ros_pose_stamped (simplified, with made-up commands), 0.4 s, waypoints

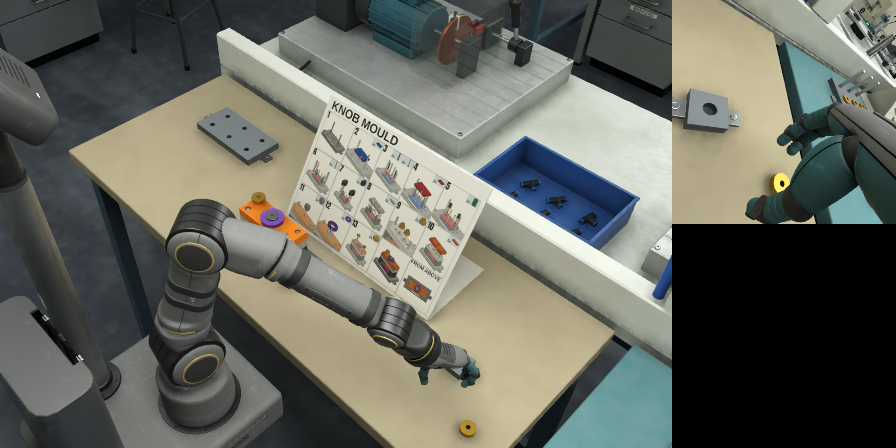R 362 -317 88, 0 1 -100, 75 -66 -1, 55, tips 12 5 104, 18 73 106, 4 73 105. Base. Camera -243 -663 1151, 49 50 -71, 72 -70 0
pose: {position: {x: 0.3615, y: -0.3166, z: 0.0880}, orientation: {x: -0.910, y: -0.414, z: 0.000, w: 0.004}}
gripper: {position: 0.0554}
thumb: {thumb_x: 0.0123, thumb_y: 0.0053, thumb_z: 0.1042}
index: {index_x: 0.0182, index_y: 0.0733, index_z: 0.1058}
middle: {middle_x: 0.0036, middle_y: 0.0732, middle_z: 0.1052}
base: {forward: 0.0000, left: 0.0000, turn_left: 0.000}

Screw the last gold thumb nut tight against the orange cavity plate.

pose: {position: {x: 0.3572, y: -0.3845, z: 0.0442}, orientation: {x: -0.909, y: -0.418, z: -0.002, w: 0.001}}
gripper: {position: 0.0556}
thumb: {thumb_x: 0.0121, thumb_y: 0.0050, thumb_z: 0.1041}
index: {index_x: 0.0177, index_y: 0.0737, index_z: 0.1056}
middle: {middle_x: 0.0032, middle_y: 0.0725, middle_z: 0.1051}
base: {forward: 0.0000, left: -0.0004, turn_left: 0.000}
